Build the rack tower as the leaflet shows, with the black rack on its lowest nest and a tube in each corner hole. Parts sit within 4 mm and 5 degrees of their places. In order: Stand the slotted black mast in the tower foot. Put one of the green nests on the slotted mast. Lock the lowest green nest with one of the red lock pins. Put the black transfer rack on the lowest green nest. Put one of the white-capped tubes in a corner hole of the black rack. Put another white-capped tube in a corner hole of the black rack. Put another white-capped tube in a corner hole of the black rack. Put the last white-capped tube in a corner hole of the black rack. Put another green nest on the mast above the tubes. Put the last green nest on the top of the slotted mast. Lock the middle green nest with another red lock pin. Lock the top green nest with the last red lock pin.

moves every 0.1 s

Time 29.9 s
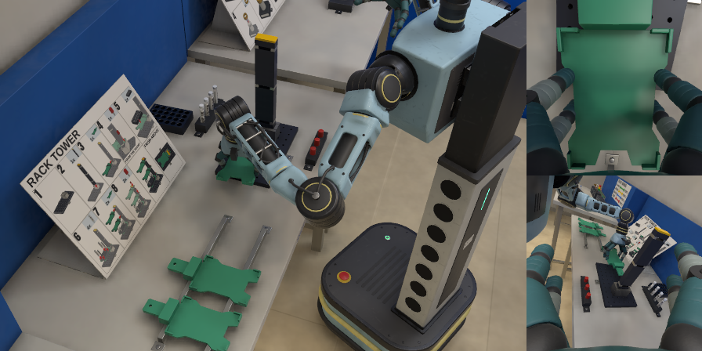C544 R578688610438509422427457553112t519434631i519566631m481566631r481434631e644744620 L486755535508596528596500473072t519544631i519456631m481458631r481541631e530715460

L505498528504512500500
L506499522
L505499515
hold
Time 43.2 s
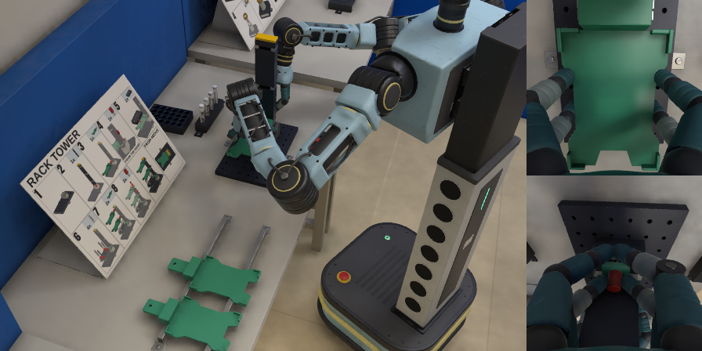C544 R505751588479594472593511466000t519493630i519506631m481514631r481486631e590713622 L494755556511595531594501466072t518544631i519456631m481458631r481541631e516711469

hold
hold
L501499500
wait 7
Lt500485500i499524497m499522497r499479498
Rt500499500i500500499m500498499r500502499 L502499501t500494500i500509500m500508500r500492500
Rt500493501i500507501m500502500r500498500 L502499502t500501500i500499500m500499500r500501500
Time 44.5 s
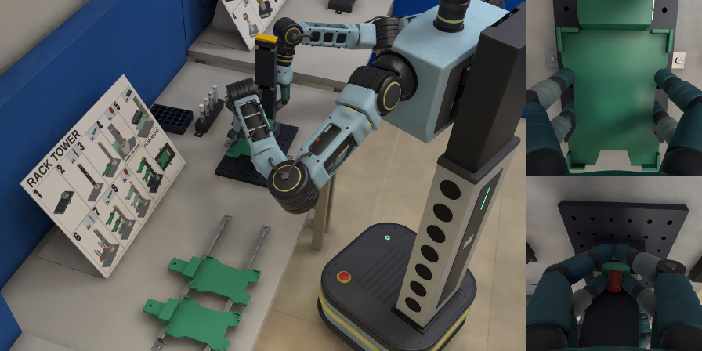C544 R505751588479594472593511466000t519493630i519506630m481514631r481486631e590713622 L493755556511594531594501466073t518545631i519456631m481458631r481542631e516711468

Rt500489500i500512500m500505500r500495500 Lt500503500i500497500m500497500r500503500
Rt500490500i500512500m500505500r500495500 Lt500505500i500495500m500496500r500504500
Ri500508500m500505500 L502499501t500509500i500491500m500490500r500510500
Lt500506500i500493500m500489500r500511500
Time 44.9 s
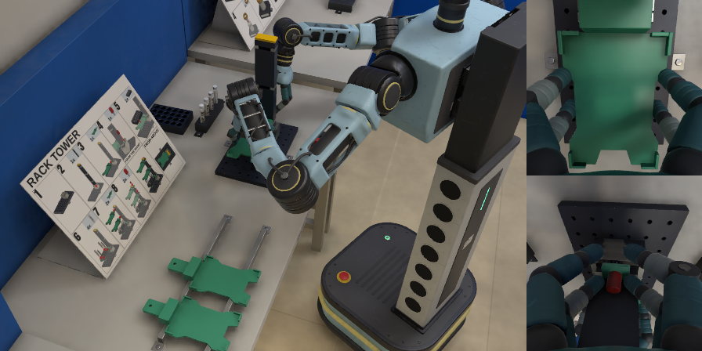C544 R505751588479594472593511466018t519482631i519517631m481518631r481481631e590713622 L494755556511594531594501466081t518549631i519452631m481454631r481546631e516711469

Rm500501500 Li500496500m500493500r500507500
Lm500498500r500502500
hold
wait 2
R501498500 L501498500
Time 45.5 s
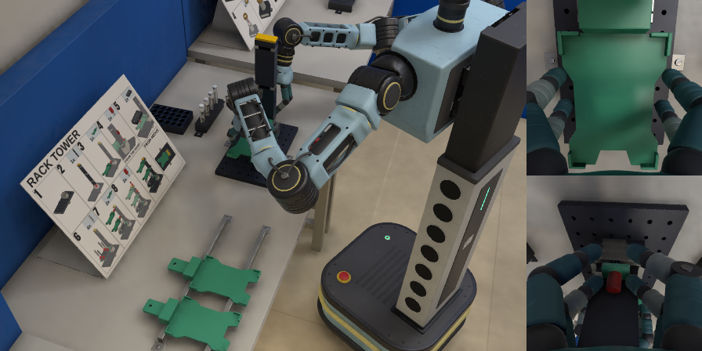C544 R505751588479594472593511466022t519481631i519519631m481520631r481480631e590713622 L494755556511594531594501466091t518553631i519447631m481446631r481553631e516711469

R502497503 L501493500
R504495506 L501487500
R510491513500501500500 L498479502499498500500
R517488521499503500500 L494474505499494500500t500503500i500497500m500497500r500503500
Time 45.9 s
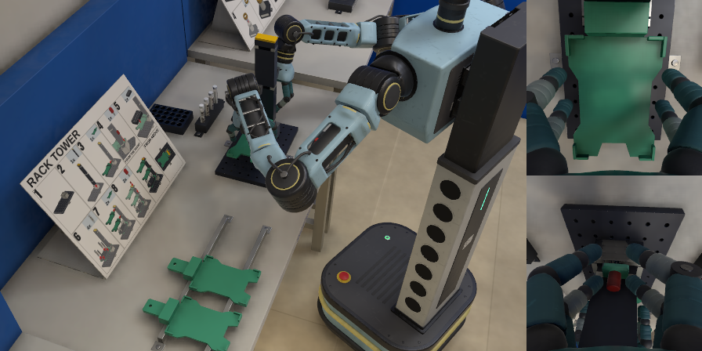C544 R507749590479594472593511465022t519481631i519519631m481520631r481480631e591713623 L493751557510595531594500467091t518553631i519447631m481446631r481553631e515710469

R529485530499507499500 L486475510498488500500
R539484536498511498500 L479480515497482500500
R549483541498514498500 L471486519496477501500
R555484544497516497500e546517533 L467489522496474501500
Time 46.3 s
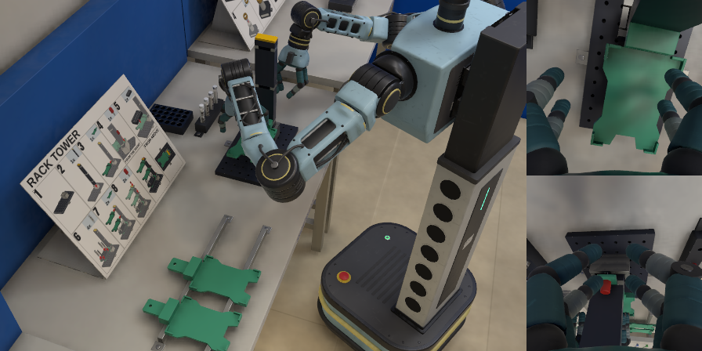C544 R519744602476593473588509454022t519481631i519519631m481520631r481480631e600717633 L486745561504596529599500486096t518556631i519444631m481444631r481556631e510709474

R558484545497517497500 L464490524496472501500
R559484546496517497500 L464490525497471501500
R560484546497517497500e554504530 L463489525498471502500
R560484546496517497500e557496531 L463489525498471502500
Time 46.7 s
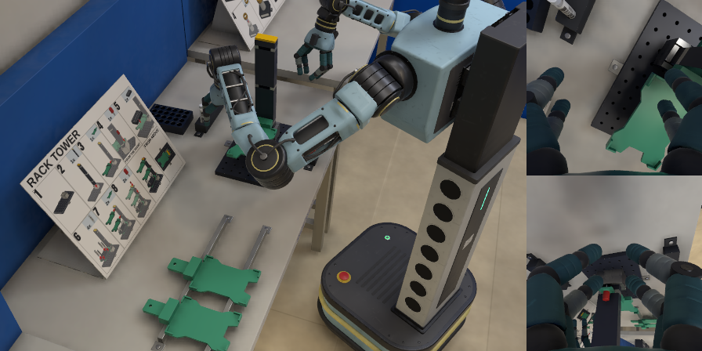C544 R537739616473593474578506438022t519481631i519519631m481520631r481480631e617721643 L473742569496597525598500518096t518556631i519444631m481444631r481556631e504712486

R557485544496517497500e556492527 L464489525499471502500
R553486540496516497500e552492521 L464490525499471503500
R543489532497512497500e541494513 L464491525500470503500
R532491523498509498500 L463493525501470504500
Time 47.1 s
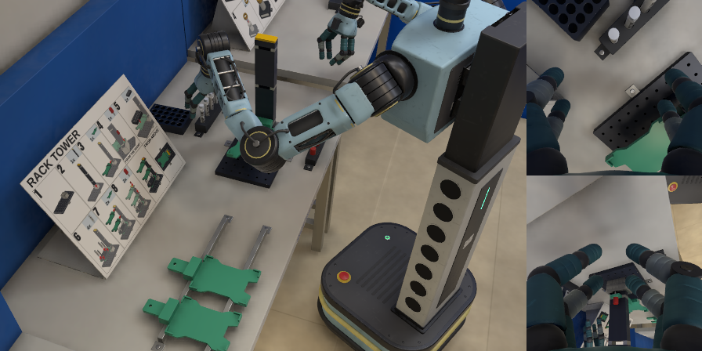C544 R551735628471592476568502426022t519481631i519519631m481520631r481480631e635719651 L463739576488597522590501545096t518556631i519444631m481444631r481556631e501713500

R519495513499505498500 L463497524502470504500
L463501524502471504500
R504499502 L463506524503471505500
L463511524503471505500
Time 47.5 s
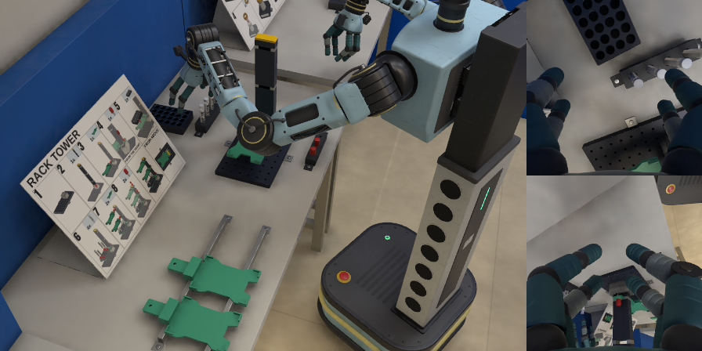C544 R556734631471593476564500423022t519481631i519519631m481520631r481480631e639718652 L450739584479596518570503571096t518556631i519444631m481444631r481556631e499712513

L463518525504471505500
L464523524505472506500
L467528522505474506500
L471530519505477506500
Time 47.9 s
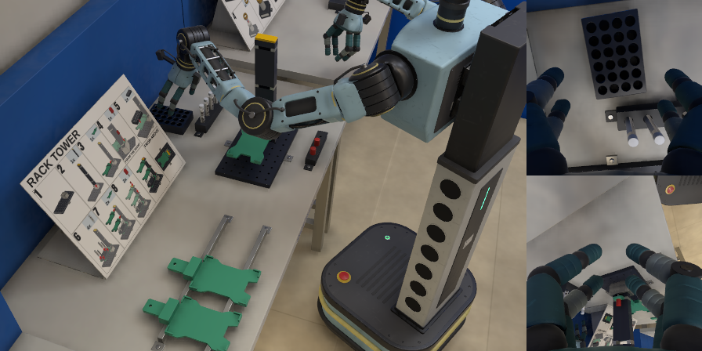C544 R556734631471593476564500423022t519481631i519519631m481520631r481480631e639718652 L437747593469594513542501591096t518556631i519444631m481444631r481556631e500711525

L479527514503483504500
L487522509502489503500
L494513505
hold
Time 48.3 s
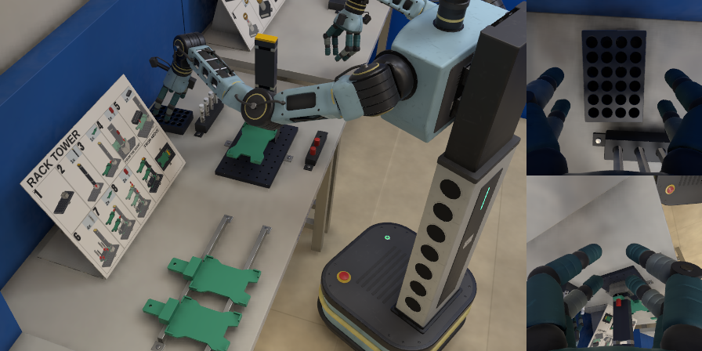C544 R556734631471593476564500423022t519481631i519519631m481520631r481480631e639718652 L432753596465593511530500595096t518556631i519444631m481444631r481556631e502710532

L501503500
hold
hold
hold
hold
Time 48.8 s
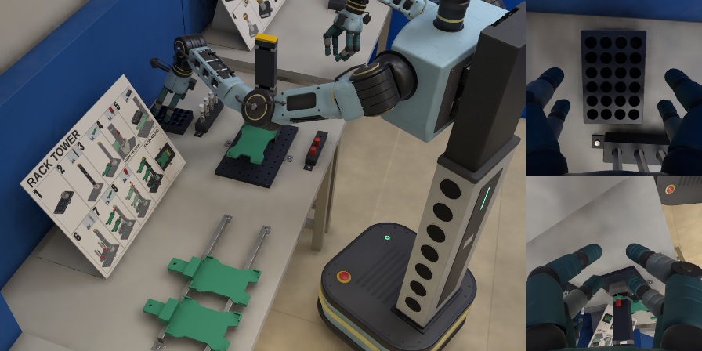C544 R556734631471593476564500423022t519481631i519519631m481520631r481480631e639718652 L432754596464593511530500596096t518556631i519444631m481444631r481556631e502711532

L501499499
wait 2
L500504499
L499510500
L497519500501499500500
L495525501
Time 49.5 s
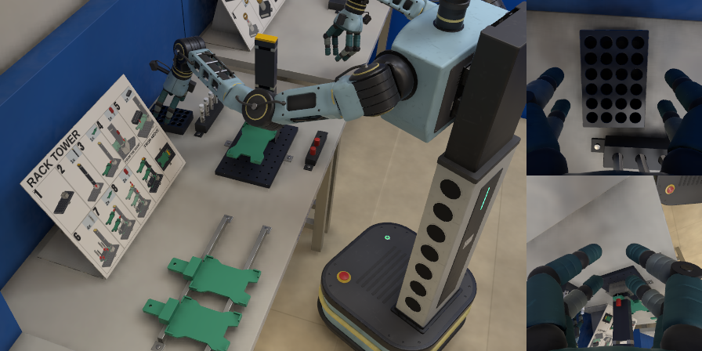C544 R556734631471593476564500423022t519481631i519519631m481520631r481480631e639718652 L431757596464593511529500596096t518556631i519444631m481444631r481556631e502711533

L496527501
L498526500
L499520499
L501514499
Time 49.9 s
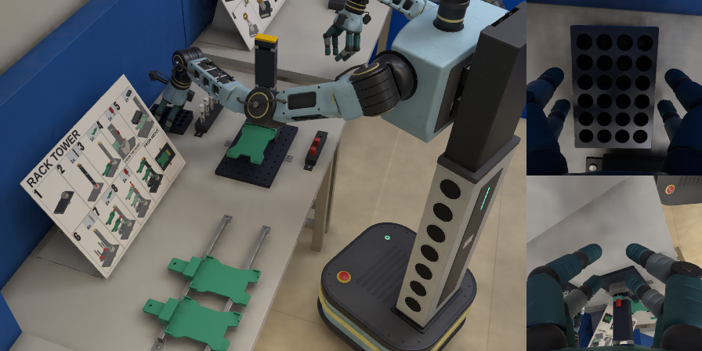C544 R556734631471593476564500423022t519481631i519519631m481520631r481480631e639718652 L430765596464593511529500596096t518556631i519444631m481444631r481556631e504711536

L501508499
hold
hold
Lt500494500i500505500m500505500r500495500
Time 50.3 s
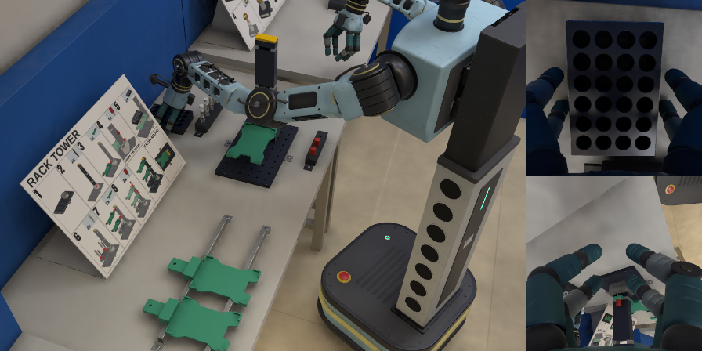C544 R556734631471593476564500423022t519481631i519519631m481520631r481480631e639718652 L430767596464593511529500596096t518556631i519444631m481443631r481556631e504712536

Lt500489500i500511500m500511500r500489500
Lt500492500i500507500m500508500r500493500
Lt500494501i500510501m500511501r500490501
Lt500486500i500523500m500523500r500478500
Lt500476499i500538496m500537497r500464497
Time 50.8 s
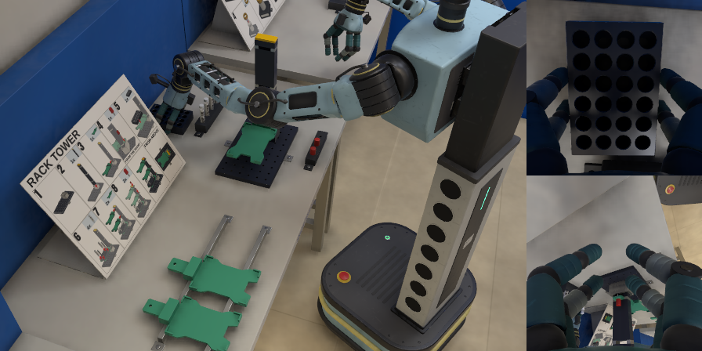C544 R556734631471593476564500423022t519481631i519519631m481520631r481480631e639718652 L430767596464593511529500596080t518548631i519452632m481451631r481548632e504712536

Lt500474497i500539494m500538495r500462495
Lt500475498i500539494
Lr500464495
Lt500477499i500537495m500537496r500465496
Li500536495m500535496r500467496
hold
Lt500478499i500536496m500534497r500468497
L501498499
L501495499
L501488499
L501480498
